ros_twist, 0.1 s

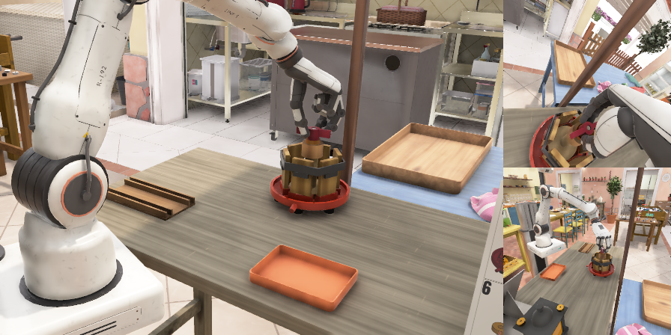R 722 116 197, 1 0 -100, 95 -32 0, 26, tips 10 44 176, 33 85 176, 11 97 179, -14 61 80, -31 60 73. Base. Camera -152 -791 589, 56 74 -37, 80 -59 2

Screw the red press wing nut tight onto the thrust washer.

twist: {linear: {x: 0.000, y: 0.000, z: 0.000}, angular: {x: 0.00, y: 0.00, z: 0.00}}
gripper: {position: 0.051}
thumb: {thumb_x: 0.034, thumb_y: -0.019, thumb_z: 0.000}
index: {index_x: 0.000, index_y: 0.068, index_z: 0.001}
middle: {middle_x: -0.010, middle_y: 0.030, middle_z: -0.015}
ring: {ring_x: 0.000, ring_y: -0.010, ring_z: 0.022}
little: {little_x: 0.009, little_y: -0.030, little_z: 0.032}
cmd_vel: {linear: {x: 0.000, y: 0.000}, angular: {z: 0.00}}
